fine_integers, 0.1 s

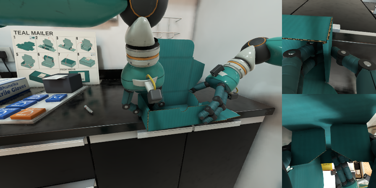R 508 -180 27, -7 74 -67, -100 -9 0, 111, tips 0 -63 146, 12 65 147, -12 66 147. L 473 -28 30, 35 -4 -94, -12 99 -9, 0, tips 0 9 142, 12 -8 144, -12 -8 143. Base. Head -3 20. Camera 201 -5 181, 94 -5 -34, -6 -100 0
50772,-18019,2682,-18140,16631,8074,11130,0,-6303,14597,1151,6491,14727,-1151,6583,14656,47286,-2810,2965,-1855,27830,-958,10,0,914,14227,1151,-822,14404,-1152,-789,14345,0,0,0,-581,3511

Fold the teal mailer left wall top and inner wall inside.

50782,-18034,2643,-18128,16666,8058,9684,0,-5880,14675,1152,6182,14811,-1152,6177,14845,47299,-2710,3066,-1857,27824,-960,0,0,-1200,12993,1151,801,13639,-1151,1033,13404,0,4,0,-578,3511
